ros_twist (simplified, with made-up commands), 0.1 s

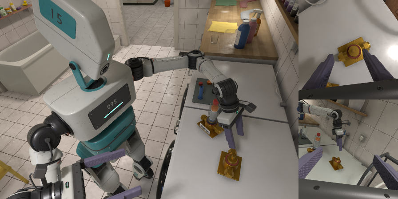R 382 -156 1226, 47 87 -16, 88 -44 20, 128. L 574 270 1015, 37 -2 -93, -8 -100 0, 73. Base. Camera 602 -267 1702, -50 53 -69, 78 62 -10

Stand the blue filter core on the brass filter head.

right_twist: {linear: {x: 0.000, y: 0.000, z: 0.000}, angular: {x: 0.00, y: 0.00, z: 0.00}}
right_gripper: {position: 0.128}
left_twist: {linear: {x: -0.114, y: 0.123, z: 0.169}, angular: {x: 0.02, y: -0.06, z: 0.39}}
left_gripper: {position: 0.043}
cmd_vel: {linear: {x: 0.000, y: 0.000}, angular: {z: 0.00}}
